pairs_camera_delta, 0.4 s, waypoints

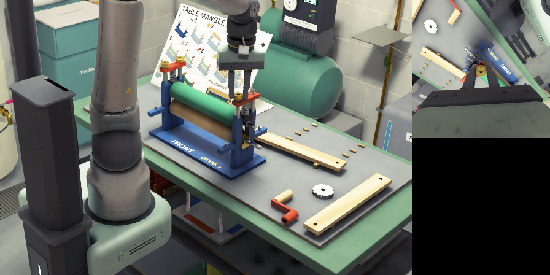R 81 -110 1531, -2 87 50, -99 3 -10, 25. Base. Camera 904, 2 -87 -50

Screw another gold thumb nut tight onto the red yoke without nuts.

rotation rx=-0.8 ry=+32.2 rz=+18.4 grip=-25 | base forward=+0 left=+0 turn_left=+0.0
